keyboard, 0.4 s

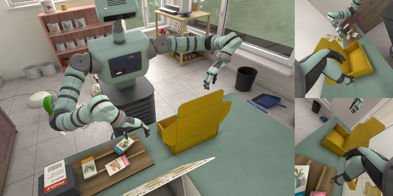R -95 545 474, 0 100 0, 99 0 14, 69, tips 13 -1 104, 18 80 106, 3 81 105. L 255 473 696, -6 100 -6, 71 9 69, 53, tips 13 -7 104, 18 -72 105, 4 -72 105. Base. Camera 1467, -5 60 80, 100 9 0

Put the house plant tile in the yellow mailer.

R> a11 f10 w6 e15 x8 thumb 0 3 1 index 0 -3 0 middle 0 -2 0
